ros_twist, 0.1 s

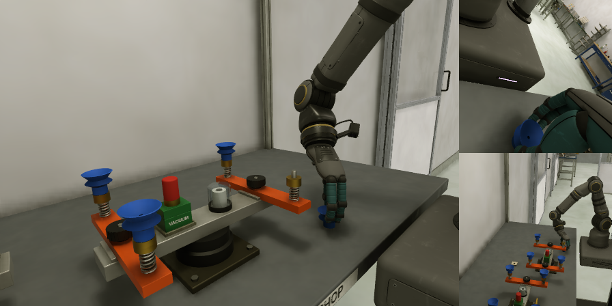R 283 106 31, 0 0 -100, -69 72 0, 32, tips 13 19 104, 18 63 105, 3 64 105. Base. Camera 58 506 247, 76 -61 -23, -63 -77 -6

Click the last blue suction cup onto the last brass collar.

twist: {linear: {x: 0.001, y: 0.015, z: 0.091}, angular: {x: 0.00, y: 0.00, z: 0.00}}
gripper: {position: 0.017}
thumb: {thumb_x: 0.000, thumb_y: 0.000, thumb_z: 0.000}
index: {index_x: 0.000, index_y: 0.000, index_z: 0.000}
middle: {middle_x: 0.008, middle_y: 0.009, middle_z: 0.000}
cmd_vel: {linear: {x: 0.000, y: 0.000}, angular: {z: 0.00}}
